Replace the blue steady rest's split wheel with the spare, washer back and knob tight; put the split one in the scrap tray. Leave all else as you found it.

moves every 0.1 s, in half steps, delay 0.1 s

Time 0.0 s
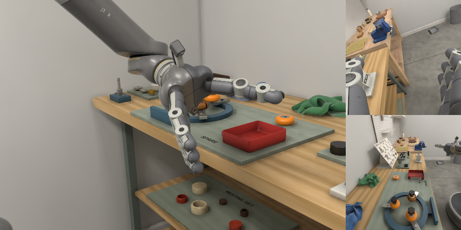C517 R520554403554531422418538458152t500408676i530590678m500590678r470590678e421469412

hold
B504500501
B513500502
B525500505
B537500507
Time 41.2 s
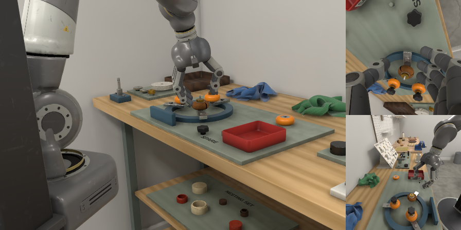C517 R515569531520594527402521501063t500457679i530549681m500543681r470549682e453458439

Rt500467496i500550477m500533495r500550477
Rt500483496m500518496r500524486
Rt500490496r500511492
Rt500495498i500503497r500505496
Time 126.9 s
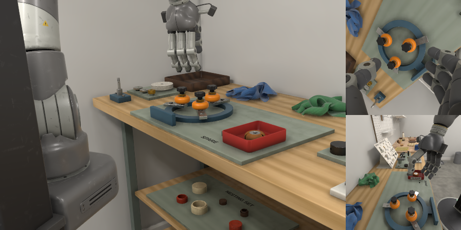C517 R511544547519593531466536413089t500443676i530555678m500556678r470555678e431460456

hold
hold
hold
hold
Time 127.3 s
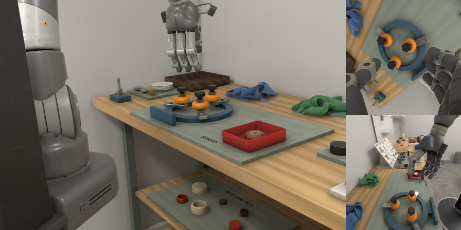C517 R511544547519593531465536413089t500443676i530555678m500556678r470555678e430460456

hold
hold
hold
hold
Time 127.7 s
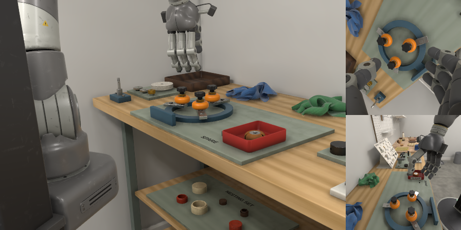C517 R511544547519593531465536413089t500443676i530555678m500556678r470555678e430460456

hold
hold
hold
hold
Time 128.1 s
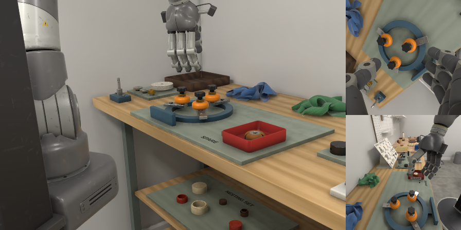C517 R511544547519593531465536413089t500443676i530555678m500556678r470555678e430460456

done
